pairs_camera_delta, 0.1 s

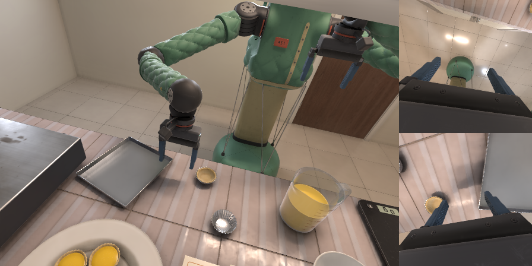R -69 84 651, -15 87 47, -97 -23 11, 85. L 381 -162 658, -11 78 62, -97 -23 12, 110. Camera 540, 11 -78 -62

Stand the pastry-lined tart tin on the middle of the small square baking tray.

R: position x=+41 y=+6 z=+3 rotation rx=+0.0 ry=+0.0 rz=-0.1 | L: position x=+0 y=+0 z=+0 rotation rx=-0.1 ry=+0.0 rz=+0.0
